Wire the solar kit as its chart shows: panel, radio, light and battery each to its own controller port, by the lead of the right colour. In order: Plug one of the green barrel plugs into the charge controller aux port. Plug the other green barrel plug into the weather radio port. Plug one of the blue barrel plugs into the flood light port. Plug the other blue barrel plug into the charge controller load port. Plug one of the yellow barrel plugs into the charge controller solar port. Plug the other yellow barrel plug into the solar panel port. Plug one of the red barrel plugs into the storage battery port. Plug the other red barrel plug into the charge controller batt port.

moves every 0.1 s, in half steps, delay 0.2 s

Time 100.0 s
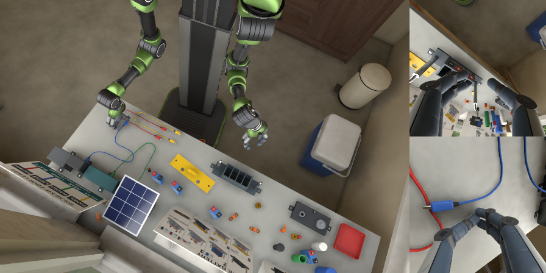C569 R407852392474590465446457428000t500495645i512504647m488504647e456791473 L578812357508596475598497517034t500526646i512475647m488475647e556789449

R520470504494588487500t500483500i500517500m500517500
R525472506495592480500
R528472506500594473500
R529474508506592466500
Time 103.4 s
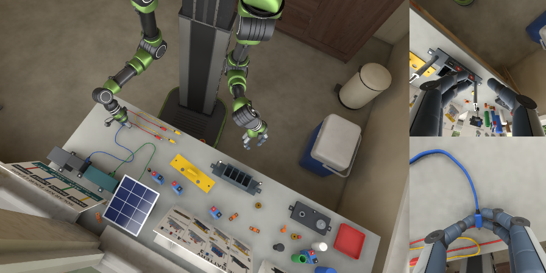C569 R420853396504600505424500565009t500488642i512514644m488514644e457791472 L578812357508597475598497517034t500526646i512475647m488475647e556789449

Rt500509497m500491497
hold
Rt500513495i500489496m500489496
Rt500515493i500487495m500487495
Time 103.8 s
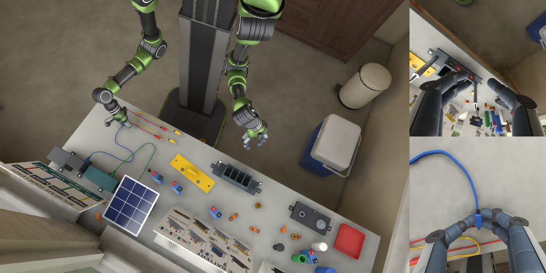C569 R420853396504600505424500565008t500488642i512513645m488513645e457791472 L578812357508596475598497517034t500526646i512475647m488475647e556789449

Rt500517492i500485494m500485494
R497486504
R490460507t500518491i500484493m500484493
R474440515500490500500t500515493i500486495m500486495
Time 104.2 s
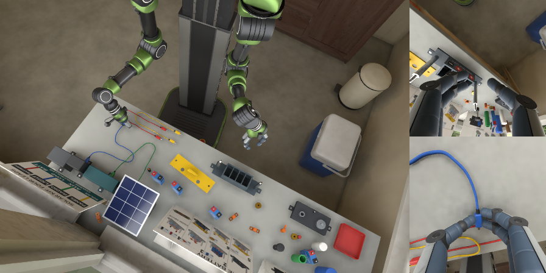C569 R420853396504600505424500565007t500489642i512513645m488513645e457791472 L578812357508596475598497517034t500526646i512475647m488475647e556789449

R451436526498470501500t500511495i500489496m500490496
R433444531492452511500t500512495m500489496
R423456529480444528500t500514493i500486494m500487494
R424464513471438541500t500517492i500484494m500485494
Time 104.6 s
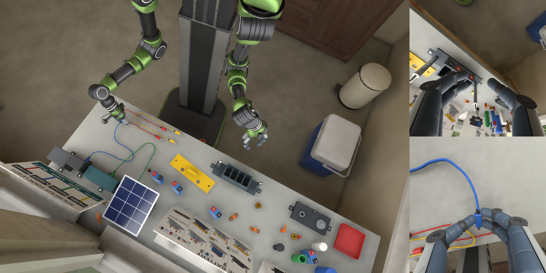C569 R415845399504600504419500558007t500489642i512513645m488513645e456791470 L578812357508596475598497517034t500526646i512475647m488475647e556789449

R431470496468434549500t500518491i500484493m500484493
R438474477475430553500
R447480464483426553500t500513494i500488495m500488495
R456486455492424553500t500511496i500489496m500490496
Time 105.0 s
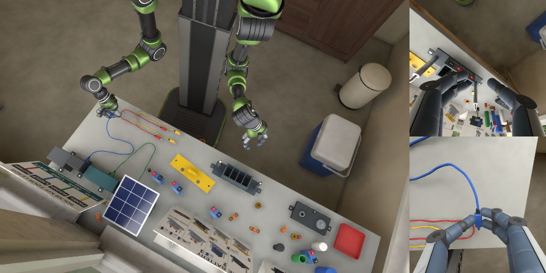C569 R402839400483598487405487528007t500489642i512513645m488513645e457791471 L578812357508596475598497517034t500526646i512475647m488475647e556789449

R463488451496422551500
R467490451503420547500t500512495
R473490453510418544500
R477492453518418540500
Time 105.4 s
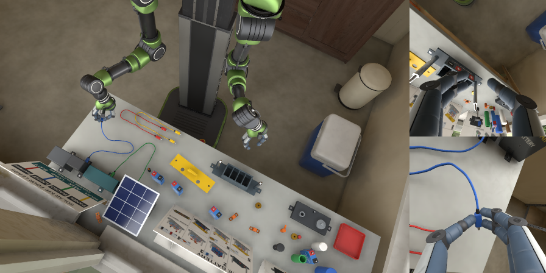C569 R394837392465589470409460488007t500488643i512513646m488513645e455791469 L578812357508596475598497517034t500526646i512475647m488475647e556789449

R479492452521418539500
R482494451523418538500t500514493i500487494m500488495
R488496448524416535500t500512494i500489495m500490496
R494496447527416533500t500512495
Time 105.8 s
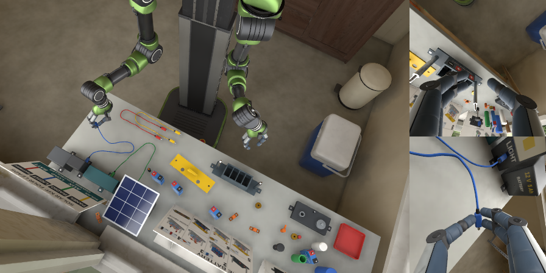C569 R390835384461583460436445447007t500488643i512513646m488513645e451791464 L578812357508596475598497517034t500526646i512475647m488475647e556789449

R500498445530416530500t500514493i500487494m500488495
R505498442535418525500t500516492i500485493m500486494
R513500440540418518500t500518490i500483492m500484493
R521502438545420514500t500518491
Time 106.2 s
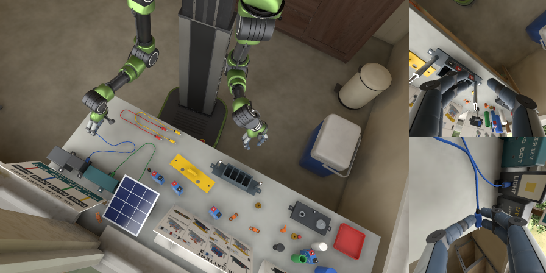C569 R389835375467583455479447417007t500489643i512513645m488513645e447791457 L578812357508596475598497517034t500526646i512475647m488475647e556789449

R529504437547420510500
R538506437547420506500
R546508435550422502500
R552510434552424497500t500516493i500485493m500486494
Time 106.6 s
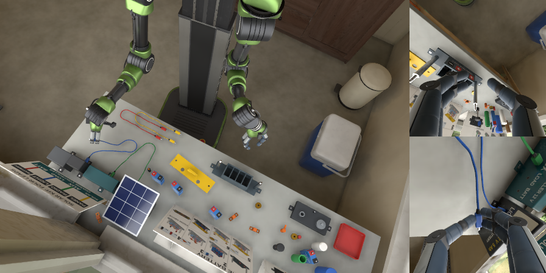C569 R392836365478591465524470408006t500489642i512513645m488513645e443789445 L578812357508596475598497517034t500526646i512475647m488475647e556789449

R558512432554426491500t500511495i500488495m500489496
R559512433547424492500
R557512439531420496500
R549516440515426499500
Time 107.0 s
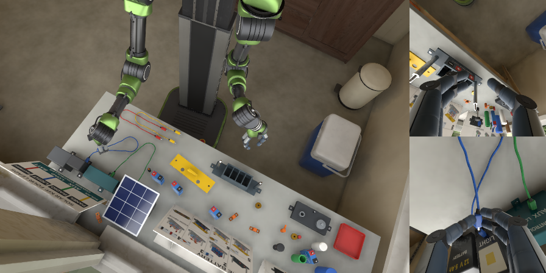C569 R401838354491599486562494421007t500489643i512513645m488513645e442783428 L578812357508596475598497517034t500526646i512475647m488475647e556789449

R538522437504442500500t500513495i500487495
R522524436500464500500t500512495i500488495
R505526442497482499500t500514494i500486494m500487495
R495520458497492499500t500516492i500484493m500486494
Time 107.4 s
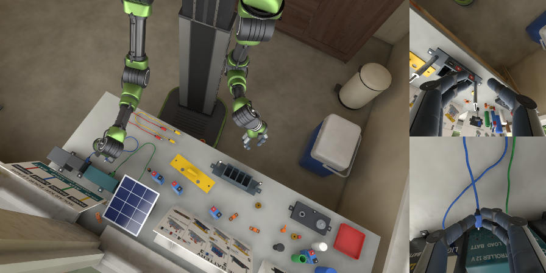C569 R409841344496600495587501451007t500489643i512513645m488513645e443780421 L578812357508596475598497517034t500526646i512475647m488475647e556789449

R493512477t500519490i500483492m500484493
hold
Rt500513494i500486494m500488495
Rt500511495i500488495m500489496
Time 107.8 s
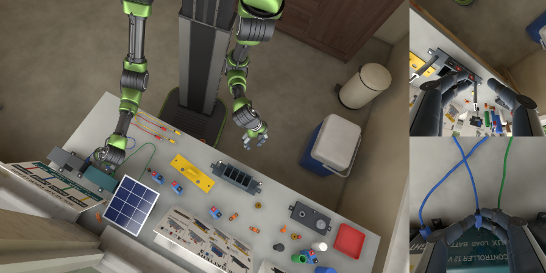C569 R408845337497600494590500455007t500489642i512513645m488513645e442777416 L578812357508597475598497517034t500526646i512475647m488475647e556789449

hold
hold
hold
R499500498500498500500
